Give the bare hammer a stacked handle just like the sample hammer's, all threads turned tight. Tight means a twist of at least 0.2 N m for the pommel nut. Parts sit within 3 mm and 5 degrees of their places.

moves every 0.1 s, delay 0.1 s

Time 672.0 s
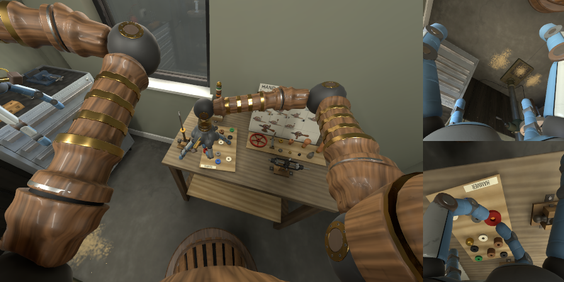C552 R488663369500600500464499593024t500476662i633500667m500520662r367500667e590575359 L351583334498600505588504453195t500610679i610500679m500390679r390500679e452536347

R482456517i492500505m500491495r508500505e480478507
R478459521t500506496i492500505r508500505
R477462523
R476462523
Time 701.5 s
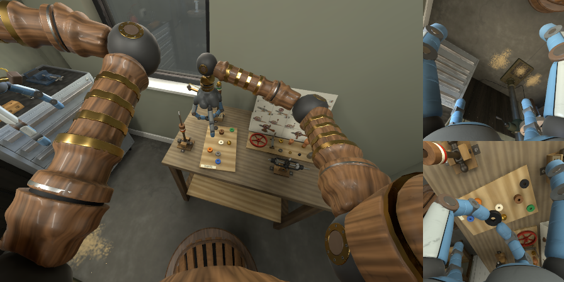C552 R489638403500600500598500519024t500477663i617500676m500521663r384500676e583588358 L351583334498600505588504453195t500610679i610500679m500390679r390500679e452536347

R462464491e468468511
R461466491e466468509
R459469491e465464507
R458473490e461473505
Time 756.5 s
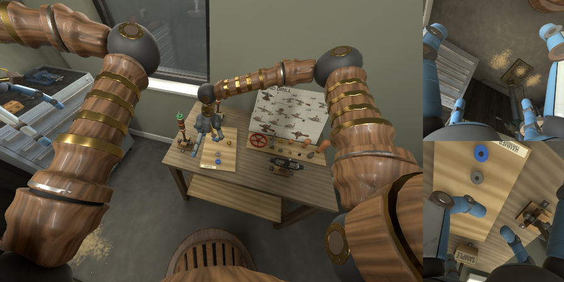C552 R493663386501600501413500550042t500470663i644500660m500531663r354500658e585552360 L351583334498600505588504453195t500610679i610500679m500390679r390500679e452536347

R527533478499491501500
R522530482
R516524486e510513497
R509513492i504500496e503506499
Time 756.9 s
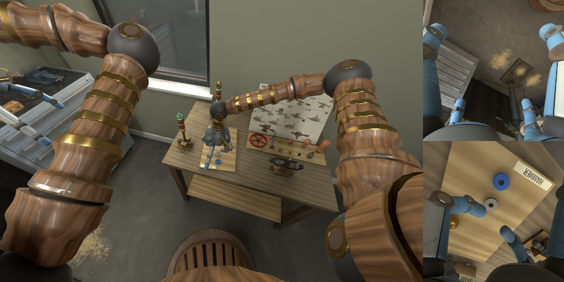C552 R504677378499600500409499541042t500470663i643500660m500531663r354500657e595559357 L351583334498600505588504453195t500610679i610500679m500390679r390500679e452536347

hold
R500499499
hold
R500501499t500503500i503500498m500497500
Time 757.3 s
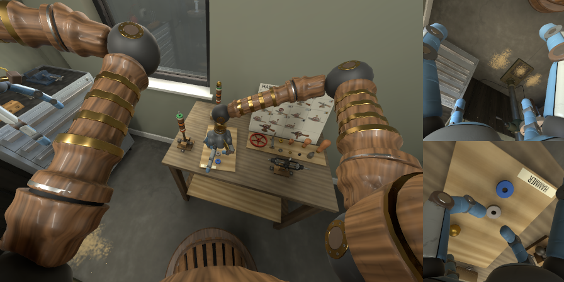C552 R505679377499600500409500541042t500470663i643500660m500531663r354500657e596560357 L351583334498600505588504453195t500610679i610500679m500390679r390500679e452536347

R500507499t500506500m500495500
R500513499m500495500
R500513500500499499500t500505500m500495500
R500510500t500505500m500495500
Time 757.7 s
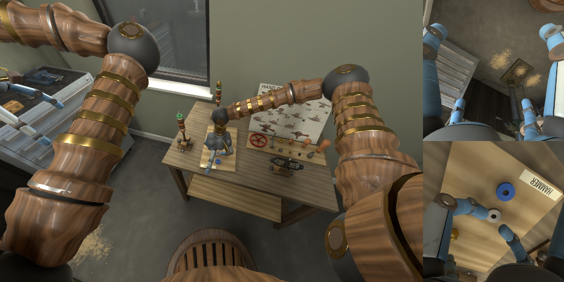C552 R505683377500600500409500541032t500475663i646500658m500527663r354500657e595562357 L351583334498600505588504453195t500610679i610500679m500390679r390500679e452536347

R500507499500500500500t500505500m500495500
R500504499t500505500m500495500
R500502499t500501499m500498499
Rt500503497i497500503m500495496r503500503
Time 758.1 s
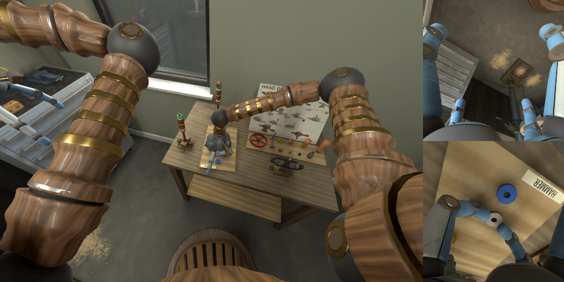C552 R505685377500600500409500541025t500479664i646500657m500523664r354500657e595565358 L351583334498600505588504453195t500610679i610500679m500390679r390500679e452536347

Rt500504497i493500506m500494496r507500506
R500500499i492500506r507500506
R500491499i492500506r506500505e500492500
R500479499t500505497i492500506m500493496r508500506
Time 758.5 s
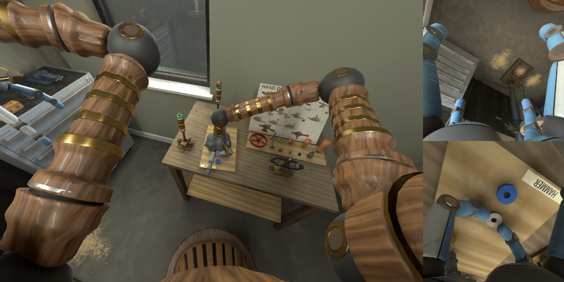C552 R505685377500600499409500541025t500479663i638500664m500523663r360500663e595565357 L351583334498600505588504453195t500610679i610500679m500390679r390500679e452536347

R498463500i492500505m500492495r508500506
R496452500t500506496i492500505m500491494r507500505e503474497
R493447502i492500505m500490494r507500504e501469497
R490447503i492500505r506500503e496470498
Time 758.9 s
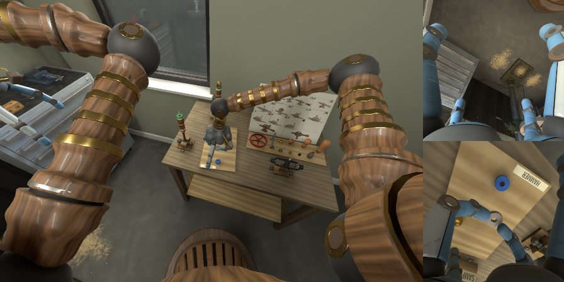C552 R504669377500600500409500541025t500479663i629500670m500523663r369500669e596555356 L351583334498600505588504453195t500610679i610500679m500390679r390500679e452536347

R485448506i491500505r506500503e492473499
R480450509i492500504r508500504e487478501
R473454511i494500503r508500504e479482504
R468458512i496500502r507500503e473485506
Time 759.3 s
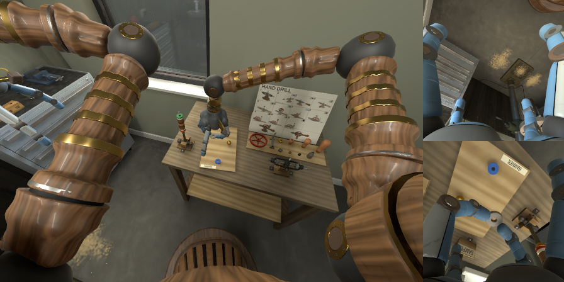C552 R497646381500600500409500541025t500479663i619500676m500523663r378500674e593543356 L351583334498600505588504453195t500610679i610500679m500390679r390500679e452536347

R465461514e469488507
R463463514e466491507
R461465514r502500501e463493507
R460467514e461494506
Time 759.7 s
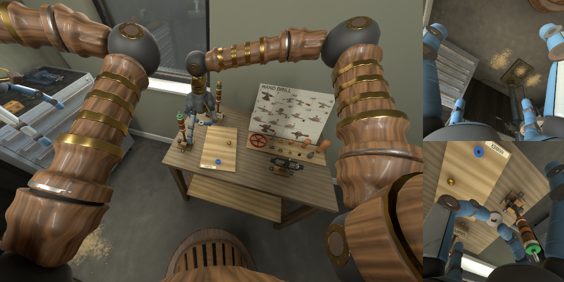C552 R481630387500600499409501541025t500479663i616500677m500523663r383500676e581536358 L351583334498600505588504453195t500610679i610500679m500390679r390500679e452536347

R458470515e458495505
R457474515e456500505
R461483513e458503504
R468492511e464506503
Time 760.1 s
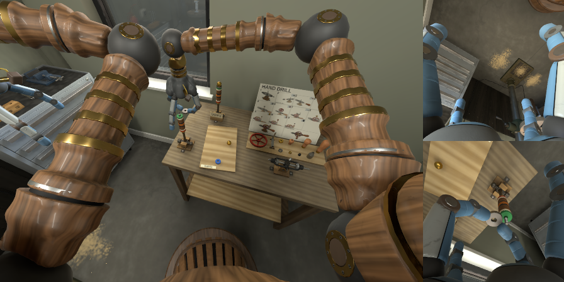C552 R463618394500600499409501541025t500479663i616500677m500523663r385500677e563534360 L351583334498600505588504453195t500610679i610500679m500390679r390500679e452536347

R482497506
hold
hold
R502499499501500501500
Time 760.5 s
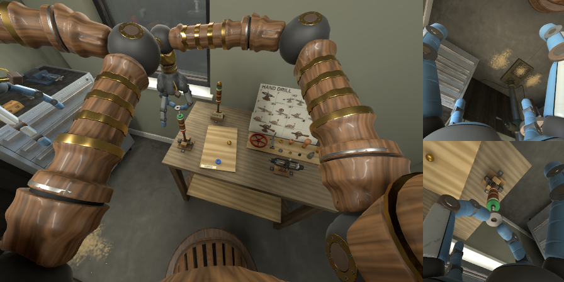C552 R456617396501600499409501541025t500479663i616500677m500523663r385500677e553535361 L351584334498600505588504453195t500610679i610500679m500390679r390500679e453536347

R501500499
R501503499
R502506499499500500500
R502507499
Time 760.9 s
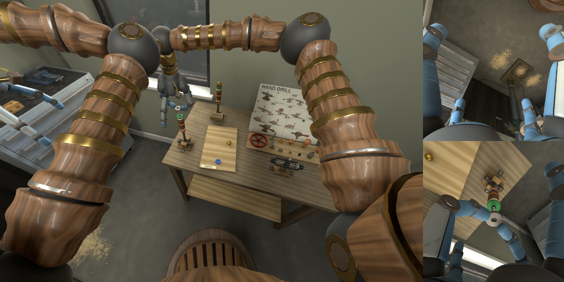C552 R456618397500600500409500541025t500479663i616500677m500523663r385500677e554535361 L351584334498600505588504453195t500610679i610500679m500390679r390500679e452536347

R501506499
R501506498
R501506498
R501506499
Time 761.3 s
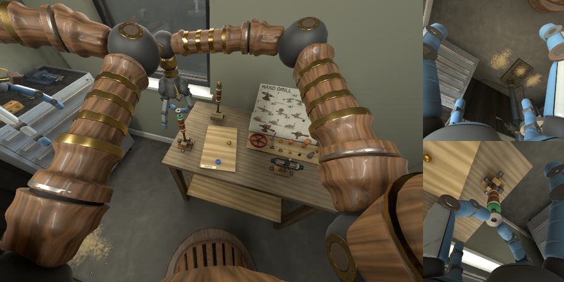C552 R456621396500600499409501540025t500479663i616500677m500523663r385500677e554537361 L351584334498600505588504453195t500610679i610500679m500390679r390500679e452536347

R501506500
R501508499
R501509499e497505501
R502508499
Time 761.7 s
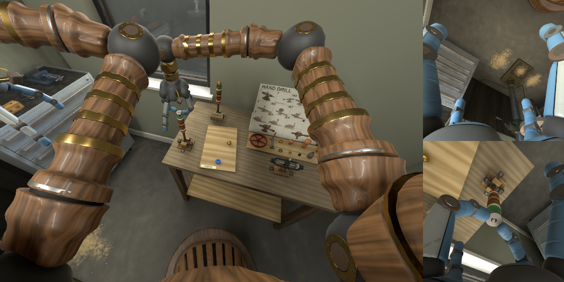C552 R456625396500600499409501541025t500479663i616500677m500523663r385500677e554539362 L351584334498600505588504453195t500610679i610500679m500390679r390500679e452536347

R502505499
R501503498
hold
R501499499
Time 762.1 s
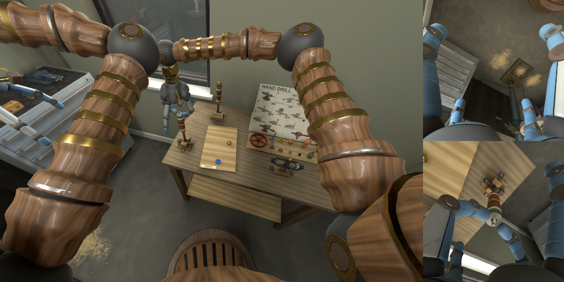C552 R456627396500600499409501541025t500479663i616500677m500523663r385500677e553540362 L351583334498600505588504453195t500610679i610500679m500390679r390500679e452536347

hold
Ri499500500m500491495
Rt500495505m500501504
Rt500470517i497500501m500530518r502500501
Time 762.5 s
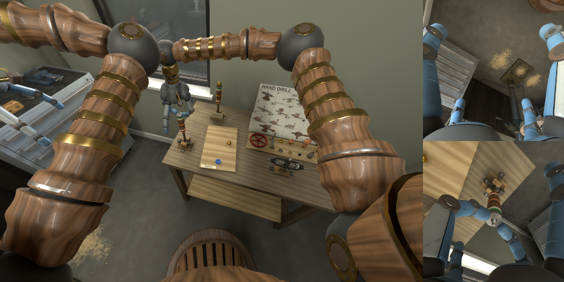C552 R456627396500600499409501541025t500479663i615500677m500523663r385500677e553540362 L351583334498600505588504453195t500610679i610500679m500390679r390500679e452536347

Rt500439520i496500502m500556520r504500502
Rt500427509i495500501m500573510r505500501
Rt500454501m500557499r504500501
Rt500472495i498500500m500534494
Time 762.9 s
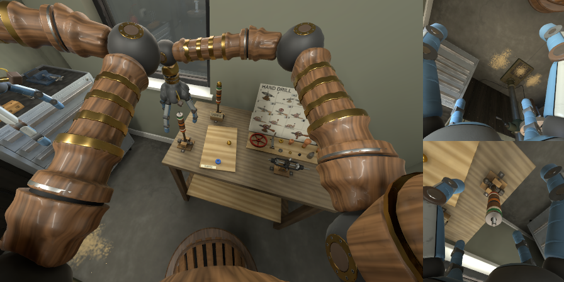C552 R456627396500600499409501541159t500409683i610500679m500587684r390500679e553540362 L351583334498600505588504453195t500610679i610500679m500390679r390500679e452536347

Rt500487496m500514496
hold
Rt500497499
R502499497500499500500t500506500i496500500m500498500r503500500
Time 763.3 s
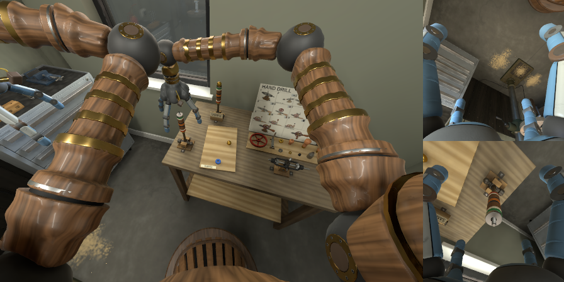C552 R456627396500600499409501541195t500391679i609500679m500609679r391500679e553540362 L351583334498600505588504453195t500610679i610500679m500390679r390500679e452536347

R510498490500495500500t500514500i491500500m500492500r508500500
R519498482500491500500i488500500m500488500r512500500
R528502479500487500500t500508500i488500500m500489500r511500500e529498498
R533509480500484500500t500505500i488500500m500489500r511500500e532501498
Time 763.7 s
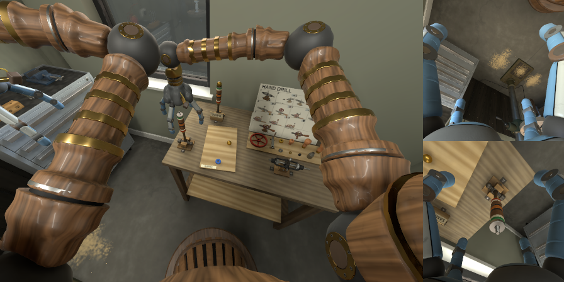C552 R462627391500600499405500531175t500404679i598500679m500599679r401500679e559539362 L351584334498600505588504453195t500610679i610500679m500390679r390500679e452536347

R533517486500482500500t500504500i488500500m500489500r511500500e530508499
R529523492499482500500t500505500i488500500m500489500r511500500e525514500
R526527498499483500500t500506500i488500500m500489500r511500500e519519501
R524527502500483500500t500507500i488500500m500489500r511500500e517520501
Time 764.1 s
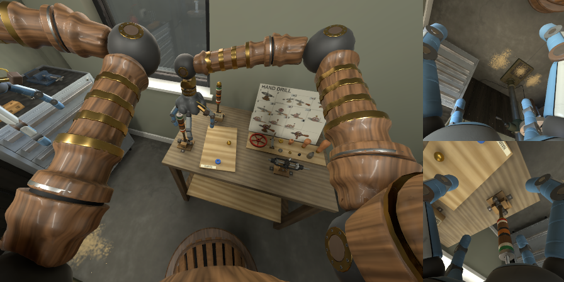C552 R475636387500600499400500505155t500410679i583500679m500585679r415500679e572541361 L351583334498600505588504453195t500610679i610500679m500390679r390500679e452536347

R524526503500482500500t500508500i488500500m500489500r511500500e517518500
R524524503500482500500t500509500i488500500m500489500r511500500e517516499
R525523503500483500500t500509500i488500500m500489500r512500500e518516498
R526522504500483500500t500509500i488500500m500488500r512500500e519514497
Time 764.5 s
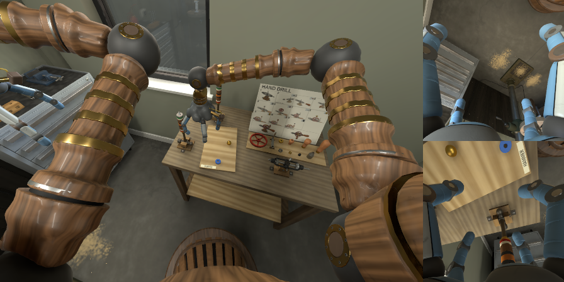C552 R485647388500600499403500477131t500421679i568500679m500572679r429500679e580548360 L351583334498600505588504453195t500610679i610500679m500390679r390500679e452536347

R527521505501483500500t500509500i488500500m500488500r512500500
R528520505501483500500t500510500i488500500m500488500r512500500
R529519504500483500500t500512500i488500500m500487500r512500500
R530518504500482500500t500512500i488500500m500487500r513500500
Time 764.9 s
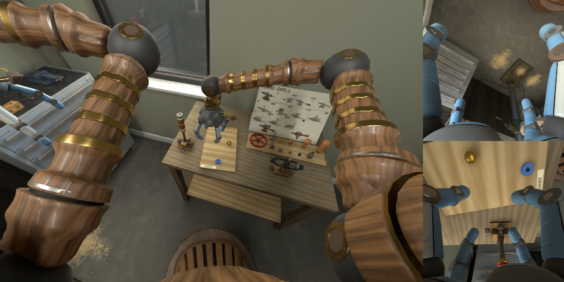C552 R497657391500600500412500453104t500433679i554500679m500557679r443500679e590553359 L351583334498600505588504453195t500610679i610500679m500390679r390500679e452536347

R531519505501482500500t500512500i488500500m500487500r513500500e518510494
R532519506501483500500t500512500i488500500m500487500r513500500e518507493
R533520505500483500500t500512500i488500500m500487500r513500500
R534520505500483500500t500513500i495500500m500493500r506500500
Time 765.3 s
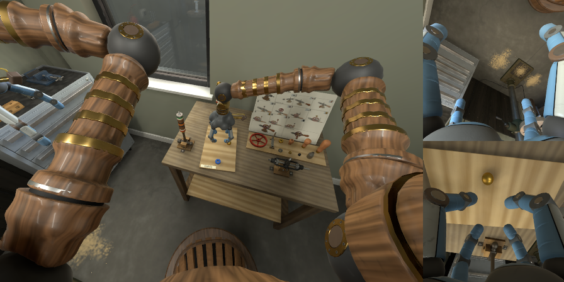C552 R510665394500600500428500430072t500450679i539500679m500541680r459500679e599557355 L351583334498600505588504453195t500610679i610500679m500390679r390500679e452536347

R531520505501485500500t500513500i495500500m500494500r506500500
R524518504501489500500i499500500m500498499r502500499e513511494
R513510501500494500500t500502499i493500498m500492498r508500498e504505498
R504503499t500502500i499500500m500498500r502500500
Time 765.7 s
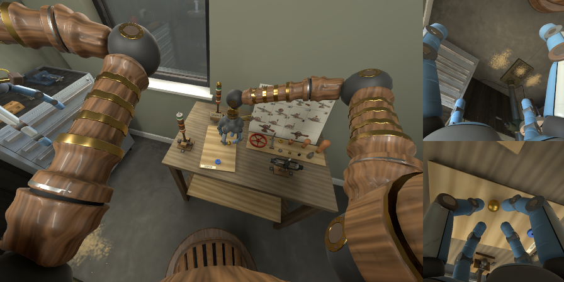C552 R522675396499600500444499417051t500464679i534500679m500534679r466500679e608564351 L351584334498600505588504453195t500610679i610500679m500390679r390500679e452537347

Rt500503499i497500499m500498499r502500499
Rt500506498i494500497m500495497r505500497
Rt500499500i501500500m500501500r499500500
Rt500501499i498500499m500497499r503500499
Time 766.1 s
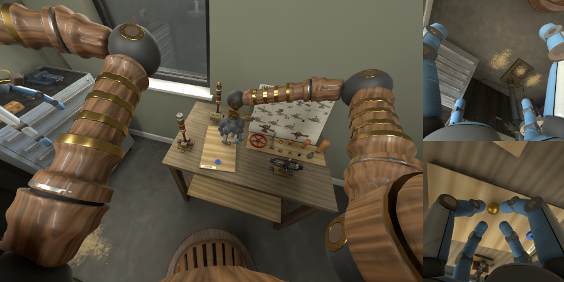C552 R523675396500600500444499417042t500468677i528500677m500529677r471500677e608563351 L351584334498600505588504453195t500610679i610500679m500390679r390500679e452537347

Rt500504499i494500498m500494498r507500498
R499498499t500508497i490500495m500489495r511500495
Ri492500497r508500497
Rt500496503i509500504m500509504r491500504
